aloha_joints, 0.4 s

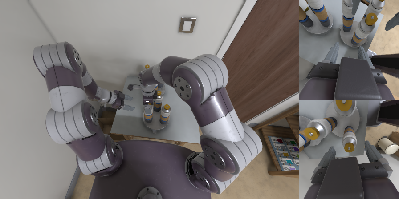R joints -39 16 28 93 0 42 125, 363 58 244, 0 0 -100, -100 -9 0, 94. L joints 25 20 31 117 -106 -47 15, 377 165 207, 24 -66 -71, -94 -34 -1, 62. Torso joints 799. Base. Camera 12 10 842, 54 6 -84, 12 -99 0
[0.438, 0.351, 0.540, 2.047, -1.851, -0.820, 0.267, 0.66, -0.685, 0.284, 0.486, 1.632, -0.006, 0.737, 2.175, 1.00, 0.799, 0.000, 0.000, 0.000]

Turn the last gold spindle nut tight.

[0.437, 0.351, 0.540, 2.048, -1.850, -0.819, 0.267, 0.66, -0.630, 0.166, 0.462, 1.705, -0.007, 0.806, 1.961, 1.00, 0.799, 0.000, 0.000, 0.000]
